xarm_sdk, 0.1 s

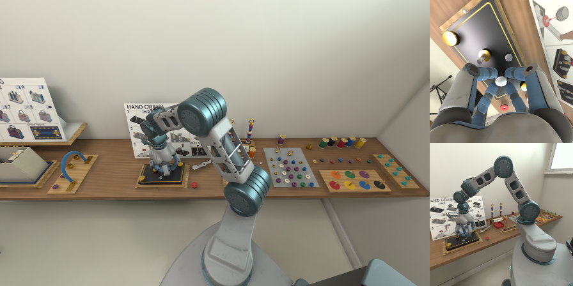R 521 -67 70, 0 0 -100, -46 -89 0, 29, tips 0 -24 157, 24 0 157, 0 24 157, -25 0 157. Base. Head -43 45. Camera -1 107 742, 52 -48 -71, -68 -73 0
arm.set_servo_cartesian([520.7, -67.4, 69.9, 179.9, -0.1, -27.1])
arm.set_gripper_position(154)
arm.move_thumb(0.0, -23.7, 157.2)
arm.move_index(24.2, 0.0, 157.1)
arm.move_middle(0.0, 24.4, 156.9)
arm.move_ring(-24.7, 0.0, 157.2)
base.move(0.0, 0.0, 0.0)
head.move(-43.1, 45.0)

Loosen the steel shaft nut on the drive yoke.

arm.set_servo_cartesian([520.6, -67.5, 70.1, 180.0, -0.1, -27.0])
arm.set_gripper_position(118)
arm.move_thumb(0.0, -19.7, 157.2)
arm.move_index(20.2, 0.0, 157.1)
arm.move_middle(0.0, 21.3, 156.9)
arm.move_ring(-20.7, 0.0, 157.2)
